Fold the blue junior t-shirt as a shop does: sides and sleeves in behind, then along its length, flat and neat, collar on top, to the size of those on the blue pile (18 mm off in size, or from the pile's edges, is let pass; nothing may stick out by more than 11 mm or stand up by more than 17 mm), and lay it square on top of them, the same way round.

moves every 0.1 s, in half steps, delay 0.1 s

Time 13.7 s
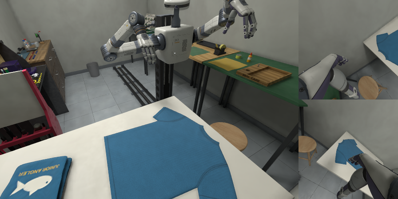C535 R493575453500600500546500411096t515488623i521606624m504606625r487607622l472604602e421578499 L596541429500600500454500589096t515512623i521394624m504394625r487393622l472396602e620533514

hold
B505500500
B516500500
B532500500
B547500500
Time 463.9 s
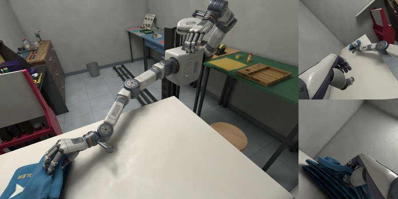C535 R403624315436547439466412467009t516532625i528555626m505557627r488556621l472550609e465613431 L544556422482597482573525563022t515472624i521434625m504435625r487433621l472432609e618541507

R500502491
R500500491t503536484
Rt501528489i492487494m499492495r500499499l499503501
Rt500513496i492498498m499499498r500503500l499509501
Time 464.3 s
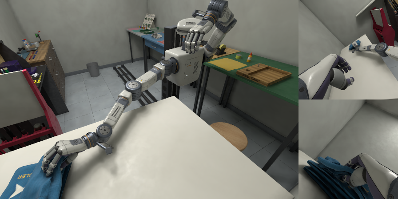C535 R403624313438547438467412467009t516532625i528555626m505557627r488556621l472550609e467615429 L544556422482597482573525563022t515472624i521434625m504435625r487433621l472432609e617541507

Rt499502499i494505499m499504498r500506500l499512501
Rt500500499i497505499m500504499r500506500l500509500
Rt500500499r500505500l500505499
Ri499501499m500501499r500502500l501504499
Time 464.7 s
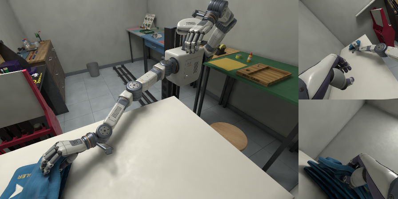C535 R403624313438547438467412467016t515531625i522562626m504562626r488561621l471560610e468615429 L544556422482597482573525563022t515472624i521434625m504435625r487433621l472432609e617541507

Ri499500499m500500499
Rt500503499i499499499m500499499r500499500
Rt500504499i500500499m500500499r500496500l500497500
Rt501507498i500498499m500499499r500495500l500496500
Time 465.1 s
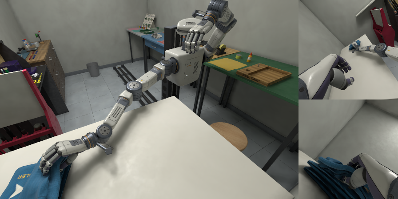C535 R403624313438547438467412467018t515530624i520563625m504563625r488563621l472564609e468615429 L544556422482597482573525563022t515472624i521434625m504435625r487433621l472432609e617541507

R499498498t500505499i500498500m500499500r500498500l500498500
Rt500499500i500501500m500502500r500504500l500505500
R498494497t500495501i500503501m500503501r500507500l500508500
R496494497t500492500i500506500m500506500r500510500l500510500
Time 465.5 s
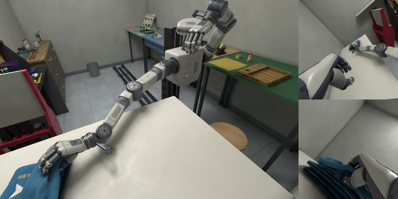C535 R402624313438547438467412467017t515532624i521564625m504564625r487561622l472562609e469615428 L544556422482597482573525563022t515472624i521434625m504435625r487433621l472432609e617541507

R496492497t500493500m500505500r500507500
R497494499t500493500i500504500m500505500r500505500l500505500
R499494498t500495500i500503500r500503500l500504500e506508499
R497494499t500495500i500505500m500505500r500505500l500505500
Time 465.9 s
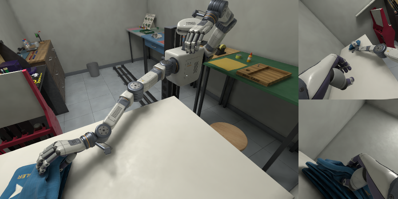C535 R402622312438547438467412467032t515523624i521570625m504570625r487570622l472572609e470615427 L544556422482597482573525563022t515472624i521434625m504435625r487433621l472432609e617541507

R496496497t500498500
R496496497
R499496498
hold
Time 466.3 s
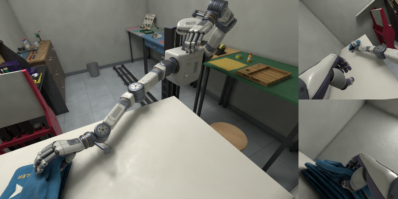C535 R402621312438547438467412467041t515519624i521575625m504575625r487575622l472577609e473616425 L544556422482597482573525563022t515472624i521434625m504435625r487433621l472432609e618541507

hold
hold
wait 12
R499500503500498500500
R499500507500496500500
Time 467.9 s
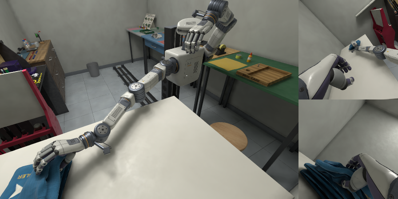C535 R401621312438547438467412467041t515519624i521575625m504575625r487575622l472577609e473616425 L544556422482597482573525563022t515472624i521434625m504435625r487433621l472432609e618541507

R497500511500496500500
R496500514500494500500
R496500514500494500500
R495500516500494500500
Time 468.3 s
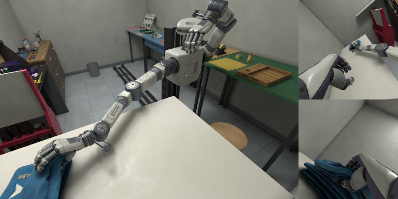C535 R401621313439547436468412466041t515519624i521575625m504575625r487575622l472577609e467615430 L544556422482597482573525563022t515472624i521434625m504435625r487433621l472432609e618541507

R496498518500494500500
R496500518501494502500
R498500517500492500500
R498500517500492500500
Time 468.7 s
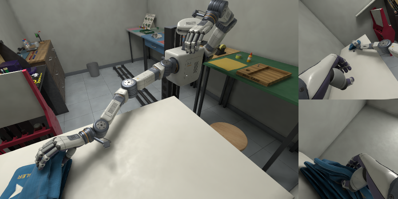C535 R401621316441547434469412465041t515519624i521575625m504575625r487575622l472577609e460614436 L544556422482597482573525563022t515472624i521434625m504435625r487433621l472432609e618541507

R496500518500494500500
R496500518500494500500
R497500515500494500500
R497498515500494500500
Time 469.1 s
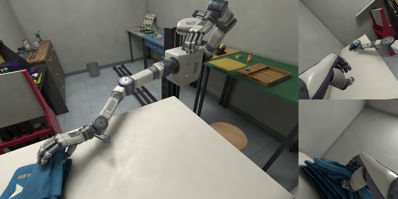C535 R400621319444547431471412463041t515519624i521575625m504575625r487575622l472577609e455612441 L544556422482597482573525563022t515472624i521434625m504435625r487433621l472432609e618541507

R498500513
R499500510500496500500t500502500r500496500l500497500
R501502506t501513498i500495499m500497499r500494500l500495500
R500504504t502524494i500488498m500494499r500495500
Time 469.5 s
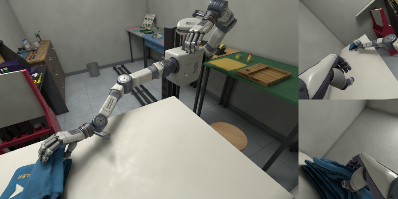C535 R400621322446547430472412463041t515519624i521575625m504575625r487575622l472576609e452611444 L544556422482597482573525563022t515472624i521434625m504435625r487433621l472432609e618541507

R502506503t503531490i500484497m501491498r500497500l500497500
R501506502t502524491i500486497m501492498r500497500l500497500
R501506502t502517493i500488497m500492498r500495500l500495500
R501506502l500495500
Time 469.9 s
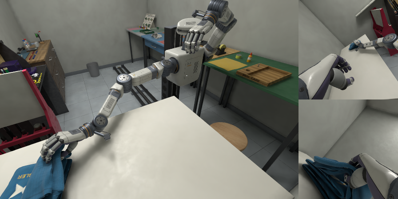C535 R400622322447547429472412462013t516540620i521566624m504568624r487569622l472571609e452611445 L544556422482597482573525563022t515472624i521434625m504435625r487433621l472432609e618541507

R504506503t502516494i499487497m500493499r500496500l500496500
R504506503t502517493i499486496m500493499r500497500l500497500
R502506503t502518493r500496500l500497500
R502506503t502519492i500485496m500493498
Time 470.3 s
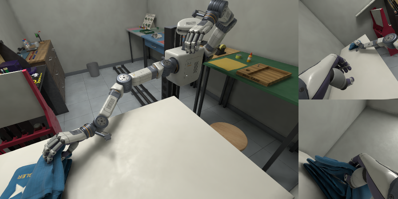C535 R401623323447547429472412463011t516539621i521565625m504566624r487565622l472566609e451610446 L544556422482597482573525563022t515472624i521434625m504435625r487433621l472432609e618541507

Rm501493498r500497499l500498500
Rt502520491i500484495m501492497r500497499l500498500
Rt502521491i499484495r500496499l500498500
hold
hold
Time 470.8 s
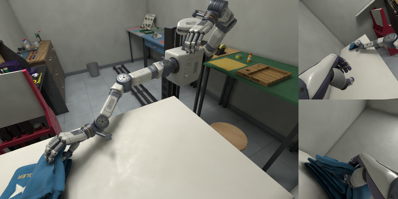C535 R401624323447547429472412462011t516539621i521565625m504564625r487562622l472562609e451610446 L544556422482597482573525563022t515472624i521434625m504435625r487433621l472432609e618541507

Ri499483495m500492498l500499500
hold
Rt502522490
Ri500483494m500491497r500497500l500499500
Rt502523490i500482494r500496500
Rl500499500
hold
Rt502524489m501491496l500499500
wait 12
R499502498
R500502496500502500500
R501504493500504500500
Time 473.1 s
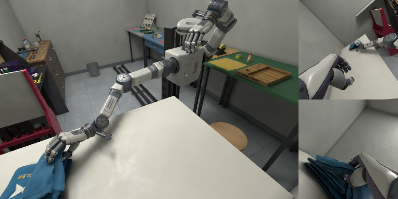C535 R401624323447547429472412462010t516539622i521564626m504563625r487560623l473560609e451610446 L544556422482597482573525563022t515472624i521434625m504435625r487433621l472432609e618541507

R501504490500504500500
R500504488500504500500
R500504488500504500500
R500502488
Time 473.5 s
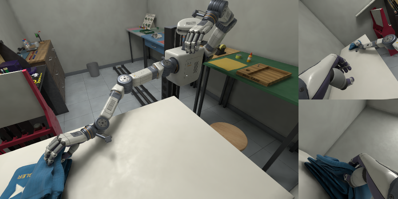C535 R401624322445547431471412463010t516539622i521564626m504563625r487560623l473560609e453611444 L544556422482597482573525563022t515472624i521434625m504435625r487433621l472432609e618541507

R500502488500504500500
R499502487
R501502486
R503502485500502500500
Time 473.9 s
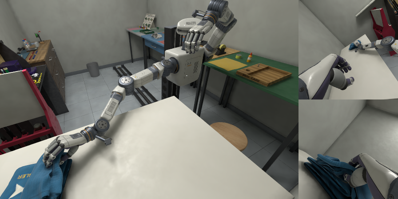C535 R401625320444547432471412464010t516539622i521564626m504563625r487560623l473560609e455613441 L544556422482597482573525563022t515472624i521434625m504435625r487433621l472432609e618541507

R503500485
R502500483500502500500
R500500484
R501502486500502500500
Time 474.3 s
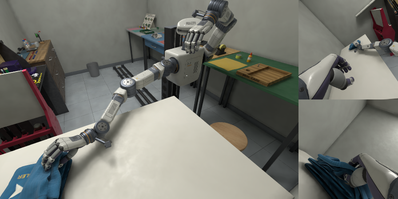C535 R401625317443547433470412464010t516539622i521564626m504563625r487560623l473560609e459614437 L544556422482597482573525563022t515472624i521434625m504435625r487433621l472432609e618541507

R502502487
R502500487
R502500487
R500502488
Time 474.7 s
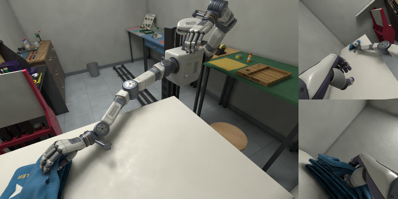C535 R401625314442547433470412464010t516539622i521564626m504563625r487560623l473560609e463616433 L544556422482597482573525563022t515472624i521434625m504435625r487433621l472432609e618541507

R501502490
hold
hold
hold
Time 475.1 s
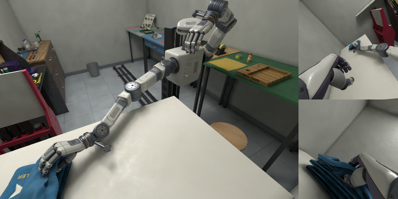C535 R402625313443547433470412464010t516539622i521564626m504563625r487560623l473560609e466617430 L544556422482597482573525563022t515472624i521434625m504435625r487433621l472432609e618541507

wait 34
R498500501
R488500507500502500500 B500500503
R471500518500504500500 B500500508
R455500530500506500500 B500500514
R446500539500508500500 B500500517
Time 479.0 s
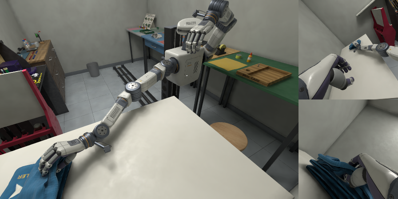C535 R401625313442547433470412464010t516539622i521564626m504563625r487560623l473560609e467617430 L546556422482597482572525564022t515472624i521434625m504435625r487433621l472432609e618541507

R439500543500508500500 B500500519
R439500543500508500500 B500500519
R445500537500506500500 B500500517
R457500529500506500500 B500500513
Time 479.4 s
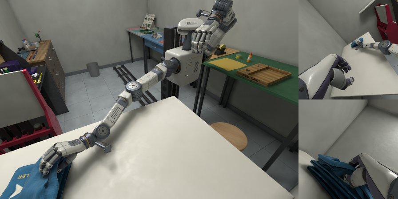C535 R402625312442547433470412464010t516539622i521564626m504563625r487560623l473560609e467616429 L552556421483597481569525568022t515472624i521434625m504435625r487433621l472432609e620541510

R471502518 B500500508
hold
R497500502
hold
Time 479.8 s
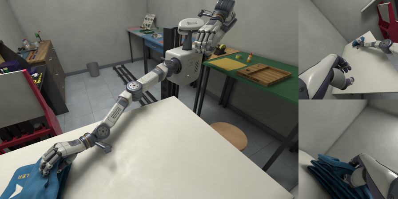C535 R402625312442547433470412464010t516539622i521564626m504563625r487560623l473560609e468615429 L555556421483597481567525569022t515472624i521434625m504435625r487433621l472432609e620541512

hold
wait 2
L500502500
R500498500e497504502 L500508500e500508500
Re495512503 L500518500e500518500
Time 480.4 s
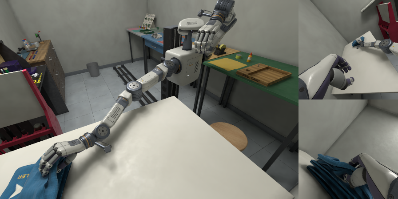C535 R402625312442547433470412464010t516539622i521564626m504563625r487560623l473560609e468615429 L554556421483597481568525569022t515472624i521434625m504435625r487433621l472432609e620541512

Re494520506 L500528500e500530500
Re494524506 L500534500e500536500
R500500500e494526506 L500536500e500538500
Re496524505 L500534500e500536500
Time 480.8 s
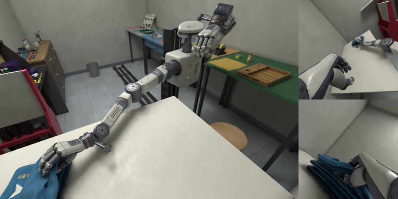C535 R402625312442547433470412464010t516539622i521564626m504563625r487560623l473560609e467618430 L555562421483597481567525569022t515472624i521434625m504435625r487433621l472432609e620545512

R500502500e497520502 L500526500e500528500
L500516500e500516500
hold
hold
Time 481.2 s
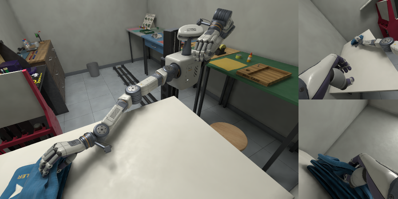C535 R402625312442547433470412464010t516539622i521564626m504563625r487560623l473560609e466622430 L555566421483597481567525569022t515472624i521434625m504435625r487433621l472432609e620551512

hold
hold
R500500500
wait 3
Re503508501
hold
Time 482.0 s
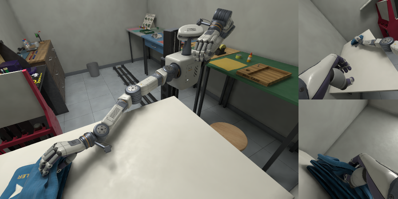C535 R402625312442547433470412464010t516539622i521564626m504563625r487560623l473560609e466622430 L555566421483597481567525569022t515472624i521434625m504435625r487433621l472432609e620551512

hold
Re503506501
Re504514500
hold
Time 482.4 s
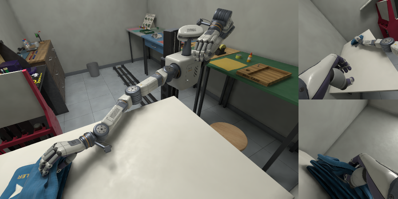C535 R402625312442547433470412464010t516539622i521564626m504563625r487560623l473560609e466623430 L555566421483597481567525569022t515472624i521434625m504435625r487433621l472432609e620552512

Re503516498
hold
Re503516498
hold
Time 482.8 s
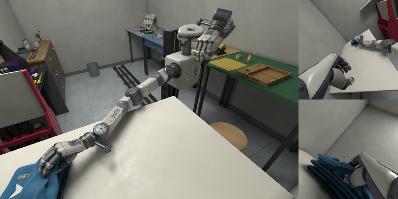C535 R402625312442547433470412464010t516539622i521564626m504563625r487560623l473560609e467626430 L555566421483597481567525569022t515472624i521434625m504435625r487433621l472432609e621551512

Re505518497
hold
Re510522494
hold
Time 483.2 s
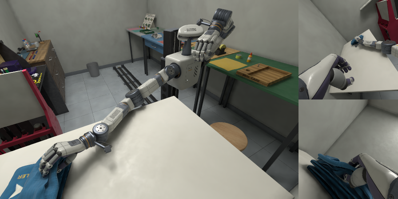C535 R402625312442547433470412464010t516539622i521564626m504563625r487560623l473560609e468629430 L555566421483597481567525569022t515472624i521434625m504435625r487433621l472432609e620551512

Re512520493
hold
R505510493
R511518483
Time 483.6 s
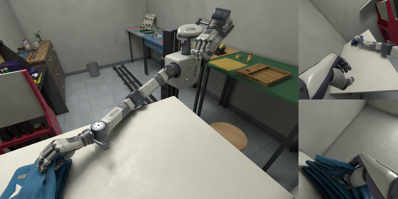C535 R400623314442546433470411465010t516539622i521564626m504563625r487560623l473560609e469631429 L554565423484597480568526569022t515472624i521434625m504435625r487433621l472432609e620551512

R513518479502498499500
R506508490503500501500 B500500500
R508512489
hold
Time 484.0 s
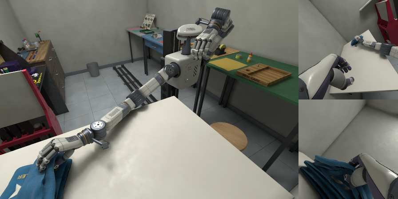C535 R400622314442546433470411465010t516539622i521564626m504563625r487560623l473560609e470630428 L555565423483597480568526569022t515472624i521434625m504435625r487433621l472432609e620551512

hold
L492504490
R495514491 B500500500
hold
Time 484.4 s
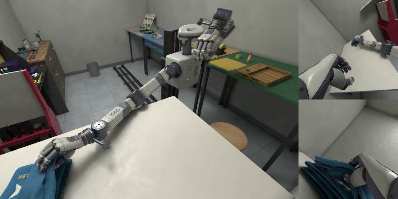C535 R400621314441546434471411465010t516539622i521564626m504563625r487560623l473560609e469631429 L555566422483597480568526569022t515472624i521434625m504435625r487433621l472432609e621551512

hold
hold
hold
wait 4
R501514493e502498499 L495498491e500492500
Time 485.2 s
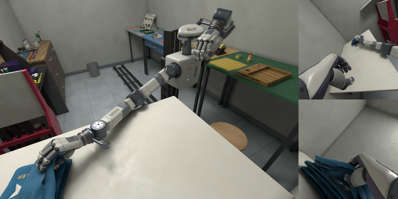C535 R400622314441546434471411464010t516539622i521564626m504563625r487560623l473560609e469630429 L555566422483597481567526569022t515472624i521434625m504435625r487433621l472432609e621551512

Re503492501 L495488491e500482500
Re503484501 L496476493e500470500
Re503478501 L500468496e500466500
Re504474500 L502464499e500462500
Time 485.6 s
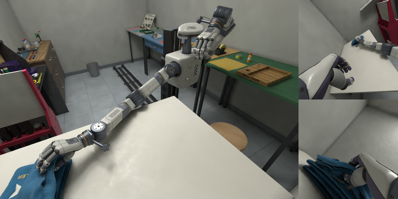C535 R400624313442547434470412464010t516539622i521564626m504563625r487560623l473560609e469629429 L554563421483597481568525569022t515472624i521434625m504435625r487433621l472432609e620548512

R501498502e505474497 L501464502e500464500
R500500500e505478497 L500474500e500472500
Re503488498 L499486498e500484500
hold
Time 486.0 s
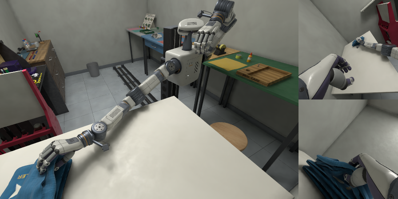C535 R400623313442547434470412464010t516539622i521564626m504563625r487560623l473560609e470624429 L554556421483597481568525569022t515472624i521434625m504435625r487433621l472432609e620541512

hold
hold
L500500500
hold
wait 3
